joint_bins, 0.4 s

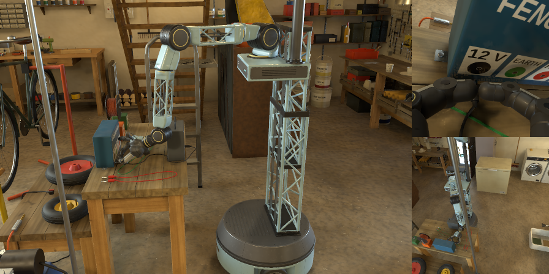R joints -26 82 2 91 50 -56 59, 822 199 47, 82 -29 -50, -13 -93 33, 0, tips 0 -16 154, 30 107 170, 0 8 154, -30 105 171. Torso joints 787. Base. Camera 487 2017 833, -6 -93 -36, -100 7 -2

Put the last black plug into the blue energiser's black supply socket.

137 127 140 133 124 127 157 79 128 123 129 128 131 125 128 135 130 128 136 122 128 128 128 128
